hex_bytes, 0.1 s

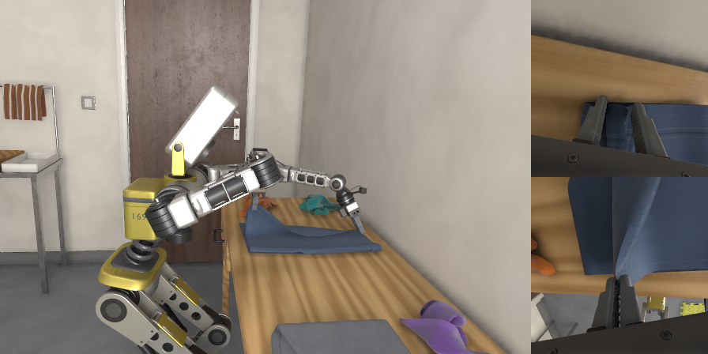R -20 475 1447, -6 97 25, 23 26 -94, 4. L 407 567 1492, 49 85 -18, 3 -23 -97, 30. Base. Camera 1363, 1 24 97, 100 -5 0

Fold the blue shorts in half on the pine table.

800800800800800800F908007D67F5800800800B97800800800
